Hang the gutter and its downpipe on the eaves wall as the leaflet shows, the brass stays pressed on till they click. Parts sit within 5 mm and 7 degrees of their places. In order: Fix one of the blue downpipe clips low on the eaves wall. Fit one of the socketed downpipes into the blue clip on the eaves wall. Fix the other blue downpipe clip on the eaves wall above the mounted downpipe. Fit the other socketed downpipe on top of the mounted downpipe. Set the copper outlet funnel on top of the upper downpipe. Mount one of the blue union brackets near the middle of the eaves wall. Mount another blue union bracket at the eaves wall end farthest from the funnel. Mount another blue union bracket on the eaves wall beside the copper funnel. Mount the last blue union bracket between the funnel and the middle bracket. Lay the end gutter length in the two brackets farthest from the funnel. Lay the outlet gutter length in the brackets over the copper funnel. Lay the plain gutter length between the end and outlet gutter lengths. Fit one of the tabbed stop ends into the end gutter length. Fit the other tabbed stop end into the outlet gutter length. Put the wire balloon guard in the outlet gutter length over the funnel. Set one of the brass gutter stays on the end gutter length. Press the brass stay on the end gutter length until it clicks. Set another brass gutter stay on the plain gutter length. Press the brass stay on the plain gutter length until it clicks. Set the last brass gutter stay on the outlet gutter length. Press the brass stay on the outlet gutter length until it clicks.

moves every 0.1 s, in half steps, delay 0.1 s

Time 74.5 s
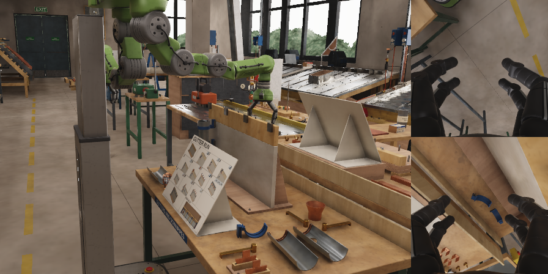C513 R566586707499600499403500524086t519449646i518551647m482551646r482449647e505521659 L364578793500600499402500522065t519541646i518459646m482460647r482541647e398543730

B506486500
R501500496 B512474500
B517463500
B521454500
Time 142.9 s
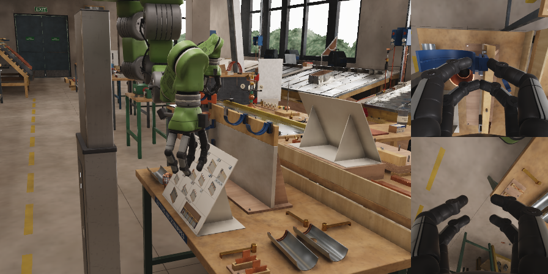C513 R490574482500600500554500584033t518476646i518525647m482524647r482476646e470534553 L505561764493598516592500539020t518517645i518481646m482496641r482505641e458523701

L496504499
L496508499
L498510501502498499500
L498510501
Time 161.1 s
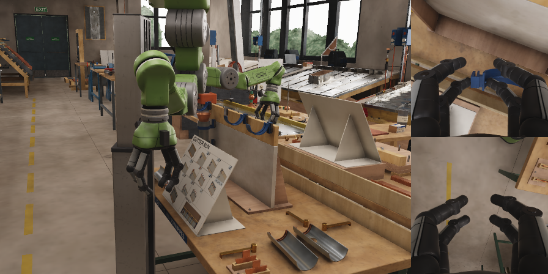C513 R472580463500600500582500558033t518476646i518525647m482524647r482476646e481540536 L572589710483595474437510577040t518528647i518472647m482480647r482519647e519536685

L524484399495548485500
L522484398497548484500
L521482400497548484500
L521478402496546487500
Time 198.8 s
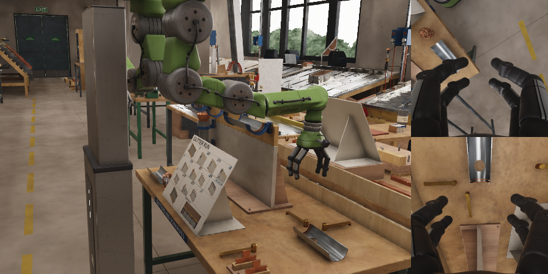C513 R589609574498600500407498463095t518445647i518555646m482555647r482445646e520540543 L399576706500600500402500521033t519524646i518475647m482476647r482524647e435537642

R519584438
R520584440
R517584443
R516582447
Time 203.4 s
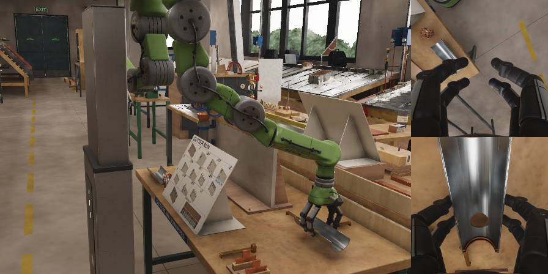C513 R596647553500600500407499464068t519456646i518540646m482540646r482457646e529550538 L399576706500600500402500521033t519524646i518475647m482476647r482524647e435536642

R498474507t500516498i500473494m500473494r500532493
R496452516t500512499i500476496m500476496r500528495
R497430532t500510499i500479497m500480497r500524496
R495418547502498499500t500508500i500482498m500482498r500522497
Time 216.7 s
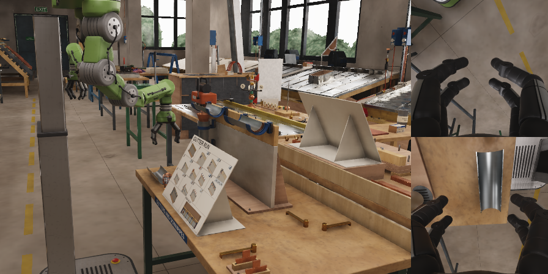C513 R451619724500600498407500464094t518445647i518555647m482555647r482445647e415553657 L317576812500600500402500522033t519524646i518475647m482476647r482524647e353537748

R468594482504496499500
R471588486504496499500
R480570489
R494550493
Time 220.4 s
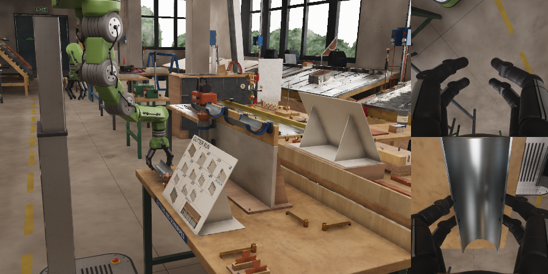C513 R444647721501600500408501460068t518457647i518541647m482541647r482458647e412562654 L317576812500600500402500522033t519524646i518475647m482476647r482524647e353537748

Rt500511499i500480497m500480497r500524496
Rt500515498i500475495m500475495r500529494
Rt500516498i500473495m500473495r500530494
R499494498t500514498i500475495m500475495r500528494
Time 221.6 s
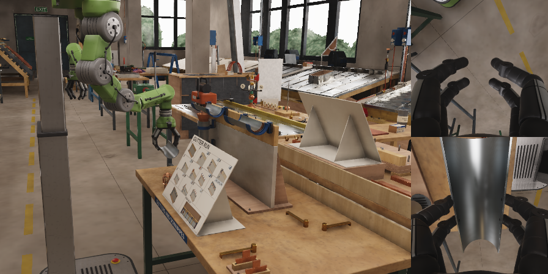C513 R454619717501600502406501467068t518457647i518541647m482541647r482458647e412557650 L317576812500600500402500522033t519524646i518475647m482476647r482524647e353537748

R539402482500508500500i500477496
R539404482500508500500t500511499i500479497m500479497r500524496
R541406482500506500500t500509499i500481497m500481497r500523496
R545406483500506500500i500482498m500482498r500521497
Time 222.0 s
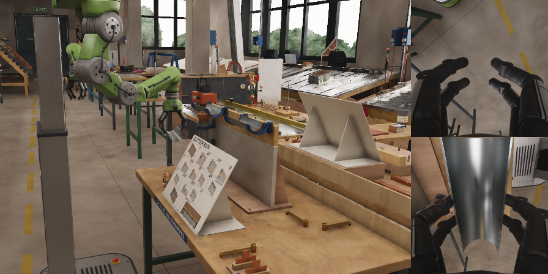C513 R462598713501600503404502472068t518457646i518541647m482541647r482458647e415550651 L317576812500600500402500522033t519524646i518475647m482476647r482524647e353537748

R549406481t500508500m500483498
R553408480499502498500
R560414478t500509499i500481497m500482497
R565422474498498499500t500511499i500479497m500479497r500524496
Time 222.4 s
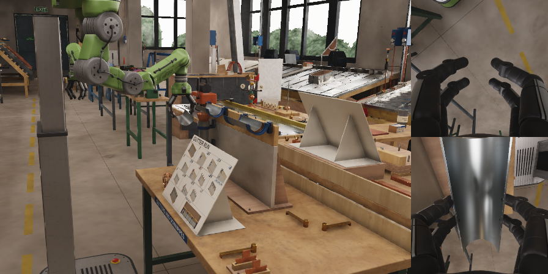C513 R473578709502600503403503475068t518457647i518541647m482541647r482458647e421540654 L317576812500600500402500522033t519524646i518475647m482476647r482524647e353537748

R574432474498494499500t500513498i500477495m500477496r500526495
R581442472499490498500t500512499i500477496
R587452470499488498500t500511499i500479497m500479497r500524496
R591460469498488499500t500510499i500480497m500481497r500523496
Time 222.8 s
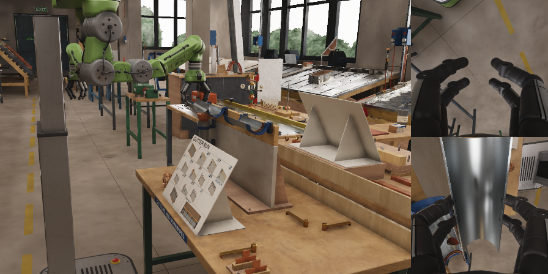C513 R490564704502600502405503469068t518457647i518541647m482541647r482458646e430528657 L317576812500600500402500522033t519524646i518475647m482476647r482524647e353537748

R595470470498486499500t500509499i500482497m500482497r500521497
R595480468498488501500t500508499
R585488469498494501500m500483497
R571496473498498499500
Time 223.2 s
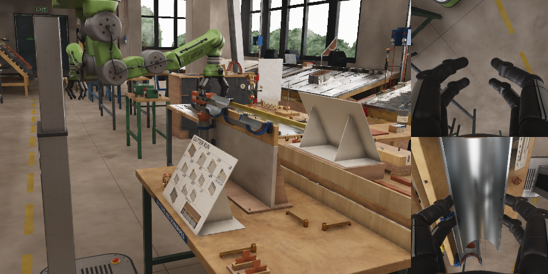C513 R511559697500600500408500461068t518457646i518541647m482541647r482458646e445519660 L317576813500600500402500522033t519524646i518475647m482476647r482524647e353537748

R548516480498502499500t500510499i500481497m500482497
R525536486e516514499
R508546493
R501544498
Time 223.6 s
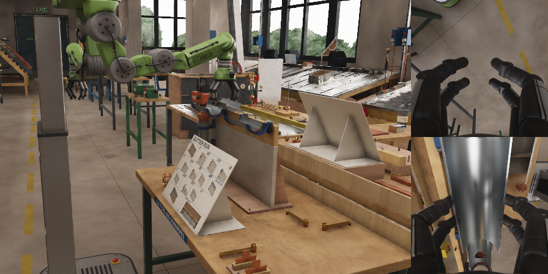C513 R520564693500600499408499462068t518457646i518541647m482541646r482458646e453518660 L317576812500600500402500522033t519524646i518475647m482476647r482524647e353537748

R498526499
hold
hold
hold
R499500498
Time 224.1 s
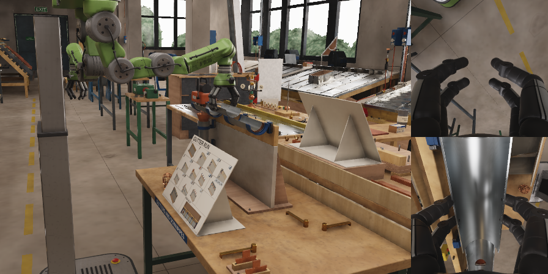C513 R520569693501600499408500462068t518457646i518541647m482541646r482458646e453522660 L317576812500600500402500522033t519524646i518475647m482476647r482524647e353537748

R501504498502500499500
R501508498
R501510498502502499500
R499510498
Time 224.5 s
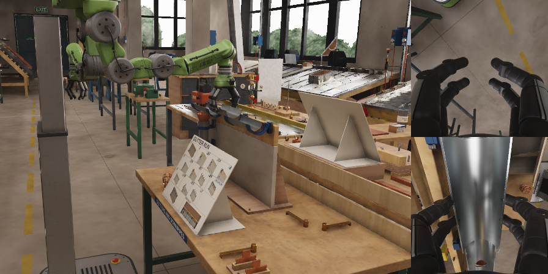C513 R521570694501600500408501462068t518457646i518541647m482541646r482458646e453523660 L317576812500600500402500522033t519524646i518475647m482476647r482524647e353537748

R499510498
R499508498t500509500i500482498m500483498
R499508496
R497510497
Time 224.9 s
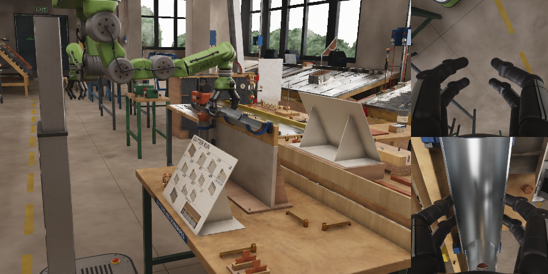C513 R521573694501600500407501462068t518457647i518541647m482541646r482458646e453524660 L317576812500600500402500522033t519524646i518475647m482476647r482524647e353537748

R497510497t500511499i500480496m500480497r500523496
R499510496t500512499i500478496m500478497r500525496
R499506496
hold
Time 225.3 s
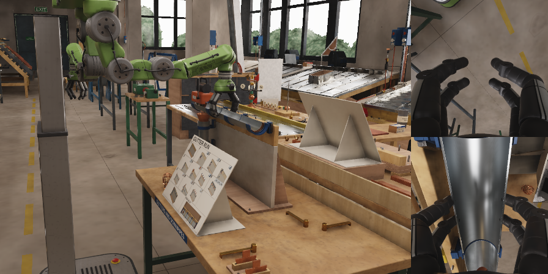C513 R521575694501600500407501463068t518457647i518541647m482541647r482458646e452526659 L317576812500600500402500522033t519524646i518475647m482476647r482524647e353537748

Rt500511499i500479497m500479497r500524496
hold
Rt500509499i500481497m500482498r500522497
R499500498t500505499i500491499m500491499r500510499
Rt500499500i500500501m500500501r500500501
Ri500501500m500501500r500499500
Rt500498500i500501500m500501500r500498500
Rt500498500i500501500m500501500r500498500
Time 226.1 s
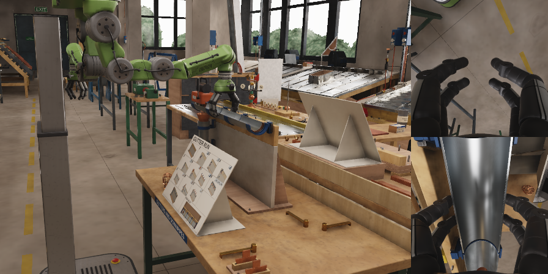C513 R521575694501600500407501462071t518456647i518543647m482543647r482457647e452526659 L317576812500600500402500522033t519524646i518475647m482476647r482524647e353537748

Rt500497500i500503500m500503500r500497500
Rt500496500i500506500m500506500r500495500
Rm500505500
hold
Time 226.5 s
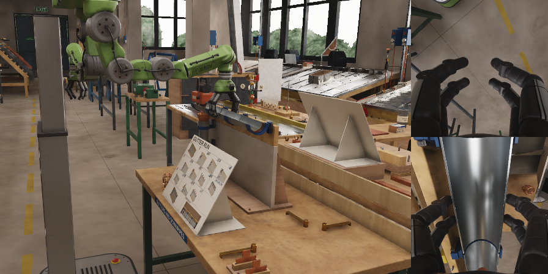C513 R521575694501600500407501462079t518452647i518547647m482547647r482453647e452526659 L317576812500600500402500522033t519524646i518475647m482476647r482524647e353537748

hold
R499498496
R499496496
R499486496
R499470498
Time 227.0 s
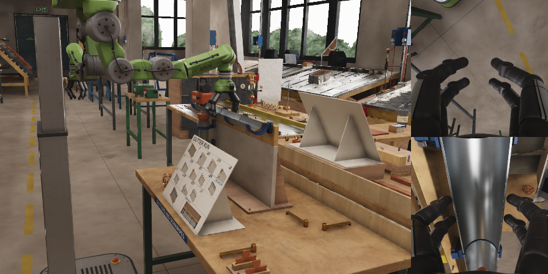C513 R521575694501600500407501462082t518451647i518549647m482549647r482451647e452526659 L317576812500600500402500522033t519524646i518475647m482476647r482524647e353537748

R499458498
R498456499
R497468497
hold
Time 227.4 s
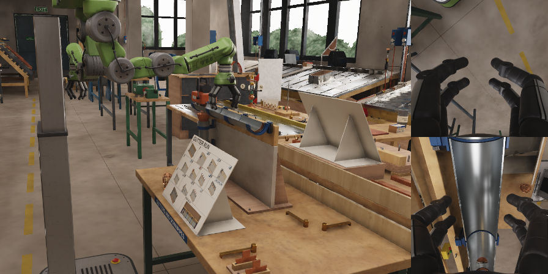C513 R521567694501600500407501463082t518451647i518549647m482549647r482451647e453522660 L317576812500600500402500522033t519524646i518475647m482476647r482524647e353537748

R499498496
hold
hold
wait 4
R494488485499504498500t500504500i500497500m500498500r500503500
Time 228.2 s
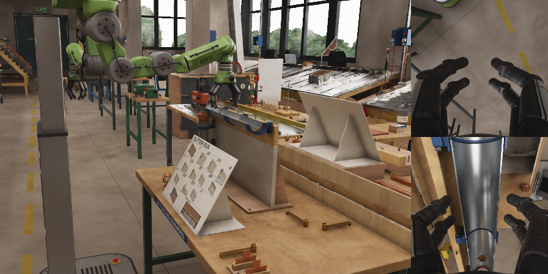C513 R521566694501600500407501462082t518451647i518549647m482549647r482451647e453521660 L317576812500600500402500522033t519524646i518475647m482476647r482524647e353537748

R489478470499510498500t500510500i500492500m500492500r500509500
R477484444501520496500t500512500i500489500m500489500r500512500
R468496420500530492500t500510500i500488500m500489500r500512500
R455504405500536492500t500510500i500488500m500488500r500512500
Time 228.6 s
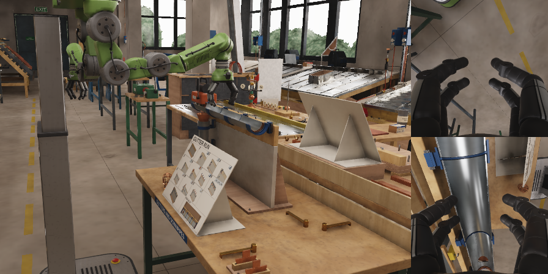C513 R517563685504600500404504473064t518462647i518541647m482541647r482460647e449522656 L317576813500600500402500522033t519524646i518475647m482476647r482524647e353537748

R448508401498542494500t500511500i500488500m500488500r500512500
R452514400497548497500t500512500i500488500m500487500r500512500
R458522400500552500500t500512500i500487500m500487500r500512500e453534460 Le500498500
R469530396501554504500t500505499i500492498m500491498r500508498
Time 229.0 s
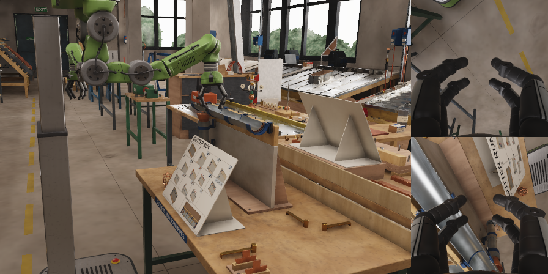C513 R507565664509600497401509506036t518475647i518527647m482527647r482474647e434529645 L317576812500600500402500522033t519524646i518475647m482476647r482524647e353537748

R480538396502556508500t500518494i500474490m500474490r500526490
R481546399504552507500t500501499i500498499m500497499r500502499
R476556403504548505500t500512496i500484494m500484494r500516494
R471560408501544504500t500493503i500510505m500510505r500490505
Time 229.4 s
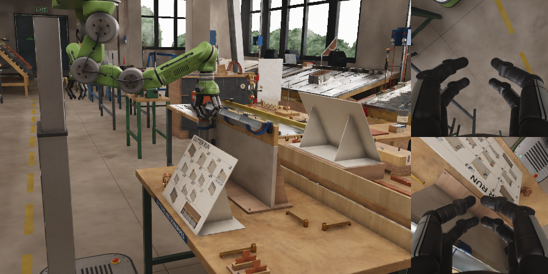C513 R501574642504600498411504545010t518486644i518511643m482511643r482489643e428536637 L317576812500600500402500522033t519524646i518475647m482476647r482524647e353536748

R468562413501538502500
R466564418501536502500m500511504e466534485 Le500498500
R468562426501534502500
R474552441499526502500
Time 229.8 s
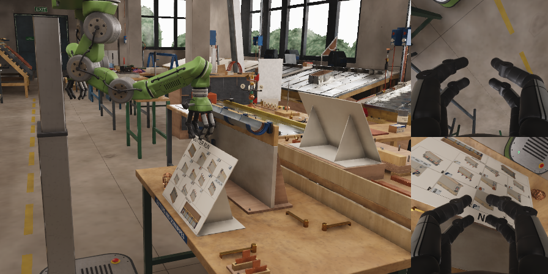C513 R494588624501600499428502569021t518481646i518518647m482518647r482482647e420545633 L317576812500600500402500522033t519524646i518475647m482476647r482524647e353536748

R481536456499518502500
R491518476
R498506492500502500500
hold
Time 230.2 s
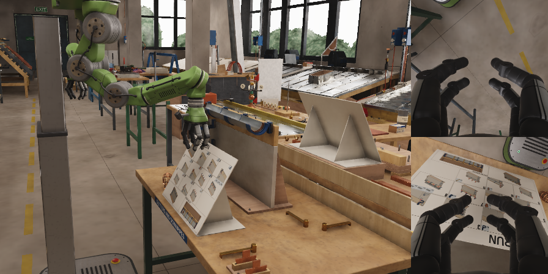C513 R491595616500600499436501577023t518481646i518519647m482519647r482481647e417549632 L317576812500600500402500522033t519524646i518475647m482476647r482524647e353536748

hold
hold
hold
R500500500
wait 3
B500498500
B500492500
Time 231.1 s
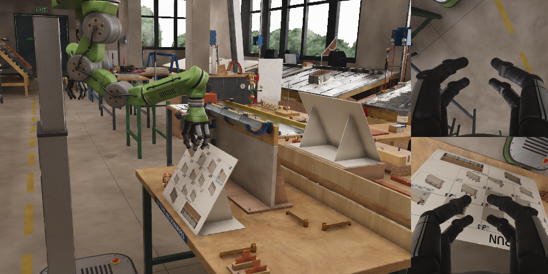C513 R491595617500600499436501577023t518481646i518519647m482519647r482481647e417549632 L317576812500600500402500522033t519524646i518475647m482476647r482524647e353536748

B500484500
B500475500
B500467500
B500459500
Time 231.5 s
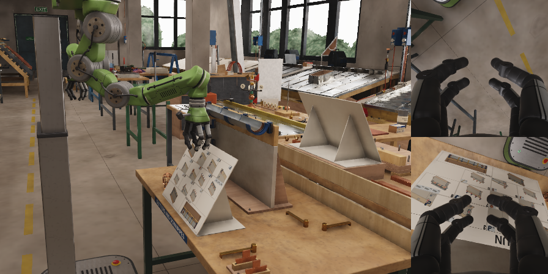C513 R493594612501600498436502577023t518481646i518519647m482519647r482481647e420549626 L319577807500600499402500522033t519524646i518475647m482476647r482524647e355536742

B500453499
B500448499
B500443500
B500440500
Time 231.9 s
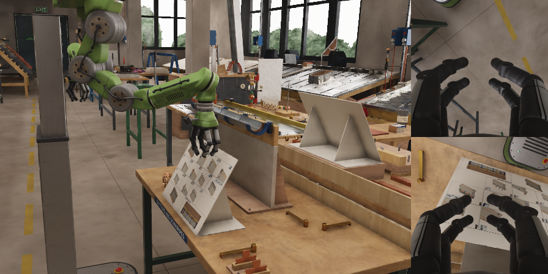C513 R501595592500600499436501577023t518481646i518519647m482519647r482481647e427549607 L327576788500600500403500522033t519524646i518475647m482476647r482524647e363536723

B500437500
B500436499
B500436499
B500437499
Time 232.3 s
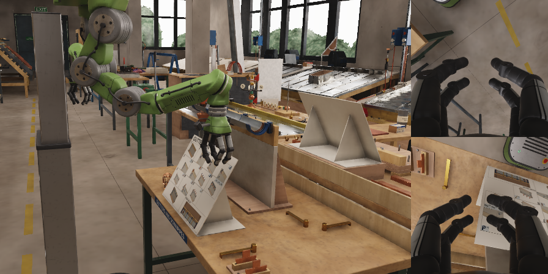C513 R511595566500600499436501577023t518481646i518519647m482519647r482481647e437549581 L338576762500600500403500522033t519524646i518475647m482476647r482524647e373536698

B500439500
B500442500
B500447500
B500452500
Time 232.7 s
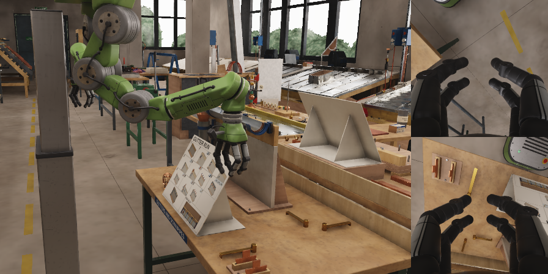C513 R521595541500600499436501577023t518481646i518519647m482519647r482481647e447549556 L348576737500600500403500522033t519524646i518475647m482476647r482524647e384536673

B500458500
B500465499
B500473499
B500481500
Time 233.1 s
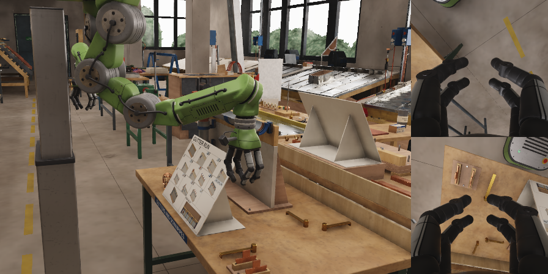C513 R528595523500600499436501577023t518481646i518519647m482519647r482481647e454549539 L356576719500600500403500523033t519524646i518475647m482476647r482524647e391536656

B500490500
hold
hold
hold
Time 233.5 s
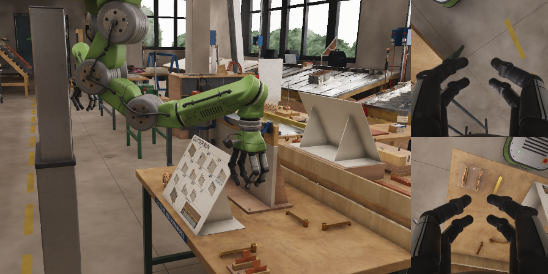C513 R530595518500600499436501577023t518481646i518519647m482519647r482481647e456549534 L358576714500600500403500523033t519524646i518475647m482476647r482524647e393536651

hold
hold
hold
R503520491500504500500
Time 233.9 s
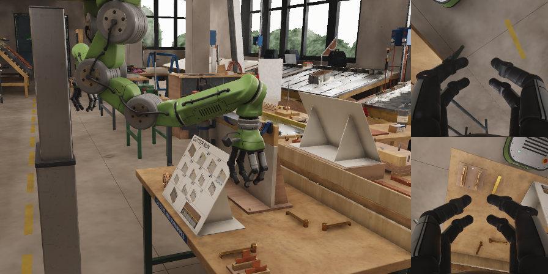C513 R530595519500600499436501577023t518481646i518519647m482519647r482481647e456549534 L357576716500600499403500523033t519524646i518475647m482476647r482524647e393536651

R507542488500508500500
R509562481500514500500
R512576471499518498500
R515584466499518498500
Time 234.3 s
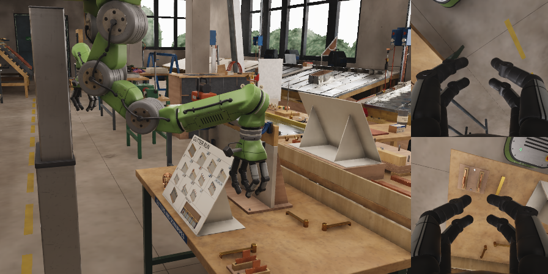C513 R531603516500600499441501581023t518481646i518519647m482519647r482481647e458553533 L357576715500600500403500523033t519524646i518475647m482476647r482524647e393536651

R517588466499518498500
R517590466499518498500
R517588466499518498500
R514584469499518498500
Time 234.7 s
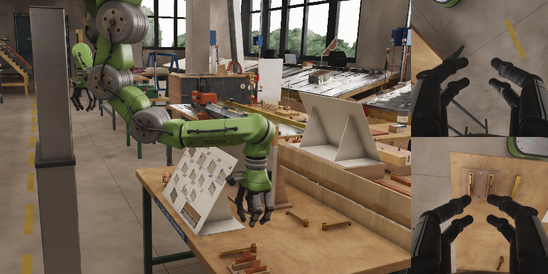C513 R535622509500600499452501588023t518481646i518519647m482519647r482481647e461559531 L357576715500600500403500523033t519524646i518475647m482476647r482524647e393536651

R511578474499516498500
R508564483
R502546493499504498500
R499524498
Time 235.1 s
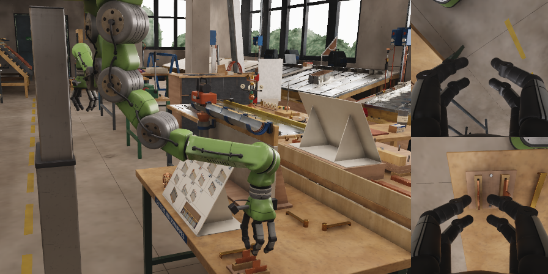C513 R538639503500600499462501592023t518481646i518519647m482519647r482481647e466562528 L357576715500600500403500523033t519524646i518475647m482476647r482524647e393536651

hold
hold
hold
R498524499500498500500
